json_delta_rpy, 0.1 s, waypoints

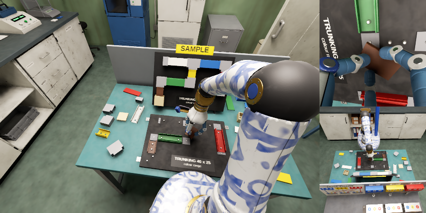R 400 54 946, -18 10 -98, 80 -56 -21, 25, tips 0 -13 143, 22 7 147, -24 8 147. Base. Camera 18 161 1552, 65 8 -76, 12 -99 0

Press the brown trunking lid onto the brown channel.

{"arm": {"position": {"x": -21.9, "y": 53.5, "z": -0.2}, "rotation": {"roll": 0.5, "pitch": 0.0, "yaw": 9.5}, "grip": 0.07, "thumb": {"thumb_x": 0.0, "thumb_y": 0.2, "thumb_z": -0.1}, "index": {"index_x": -14.6, "index_y": -2.3, "index_z": -5.4}, "middle": {"middle_x": 14.3, "middle_y": -2.9, "middle_z": -4.7}}, "base": {"forward": -0.1, "left": -0.2, "turn_left": 0.0}}
